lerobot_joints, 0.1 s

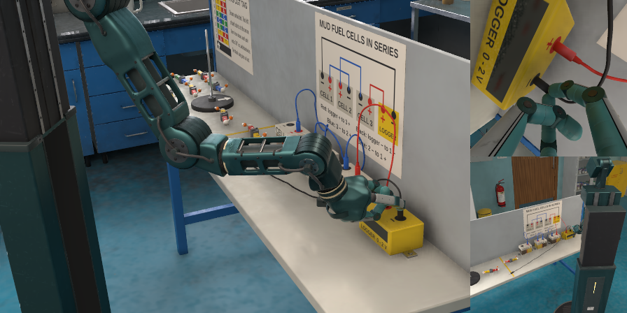R joints 11 22 76 18 -77 -42, 655 16 90, 79 46 -39, 33 20 92, 15, tips 0 29 104, 8 5 148, -8 5 148. Torso joints 697. Base. Camera 603 -1206 743, -20 89 -40, 98 19 -7
{"j1.pos": 10.5, "j2.pos": 21.6, "j3.pos": 75.6, "j4.pos": 17.5, "j5.pos": -76.7, "j6.pos": -42.1, "grip.pos": 10, "thumb_x.pos": 0.0, "thumb_y.pos": 29.0, "thumb_z.pos": 104.1, "index_x.pos": 7.8, "index_y.pos": 4.5, "index_z.pos": 148.0, "middle_x.pos": -8.1, "middle_y.pos": 4.7, "middle_z.pos": 148.0, "t1.pos": 696.9, "forward.pos": 0.0, "left.pos": 0.0, "turn_left.pos": 0.0}

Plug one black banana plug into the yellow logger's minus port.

{"j1.pos": 10.5, "j2.pos": 21.5, "j3.pos": 75.7, "j4.pos": 17.5, "j5.pos": -76.8, "j6.pos": -42.1, "grip.pos": 16, "thumb_x.pos": 0.0, "thumb_y.pos": 29.0, "thumb_z.pos": 103.1, "index_x.pos": 13.6, "index_y.pos": 8.4, "index_z.pos": 147.1, "middle_x.pos": -13.8, "middle_y.pos": 8.5, "middle_z.pos": 147.2, "t1.pos": 696.9, "forward.pos": -0.1, "left.pos": 0.0, "turn_left.pos": 0.0}
